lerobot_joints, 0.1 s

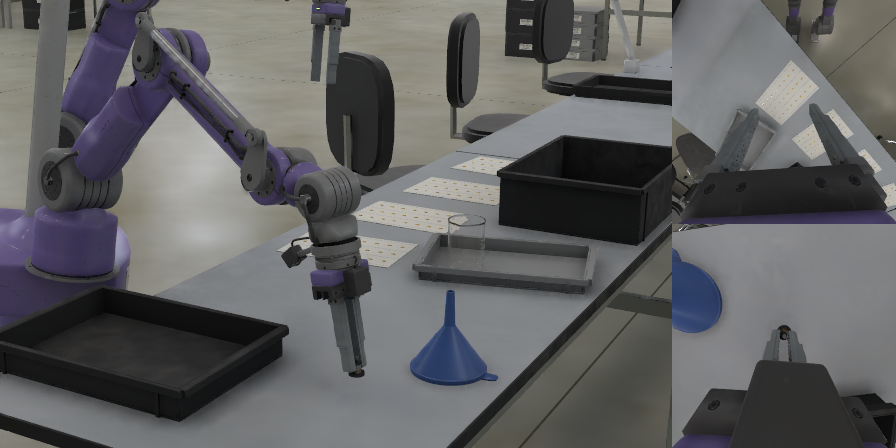R joints 62 42 111 8 74 -5, 281 -770 57, 11 -17 -98, -85 -53 0, 12. L joints -28 18 67 4 85 33, 416 -79 344, -11 -10 -99, -11 99 -9, 73. Torso joints 274. Camera -121 -2162 692, 25 92 -29, 97 -26 0
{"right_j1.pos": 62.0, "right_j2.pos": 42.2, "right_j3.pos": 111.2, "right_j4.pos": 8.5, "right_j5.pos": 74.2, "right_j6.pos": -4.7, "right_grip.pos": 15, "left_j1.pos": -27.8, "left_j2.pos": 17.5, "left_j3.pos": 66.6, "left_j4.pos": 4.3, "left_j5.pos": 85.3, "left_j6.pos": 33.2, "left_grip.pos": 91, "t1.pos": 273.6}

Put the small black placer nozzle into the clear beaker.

{"right_j1.pos": 58.3, "right_j2.pos": 37.0, "right_j3.pos": 110.4, "right_j4.pos": 8.4, "right_j5.pos": 73.8, "right_j6.pos": -5.5, "right_grip.pos": 0, "left_j1.pos": -24.5, "left_j2.pos": 20.8, "left_j3.pos": 68.1, "left_j4.pos": 12.7, "left_j5.pos": 87.9, "left_j6.pos": 34.8, "left_grip.pos": 86, "t1.pos": 273.6}
